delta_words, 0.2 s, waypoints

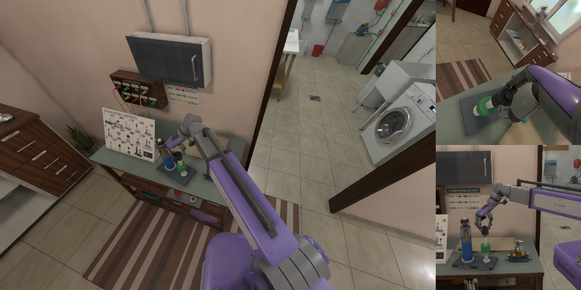R -219 635 485, 0 100 0, -99 0 -15, 33, tips 15 20 122, 24 68 123, 7 67 123, -8 29 64, -17 31 56. Base. Head 4 49. Camera 863, 0 76 66, 100 0 0

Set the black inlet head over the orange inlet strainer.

R down 6 away 1 tipaway 0 close 15t501515497i499493498m500490497r500500499l500500501 B500500500
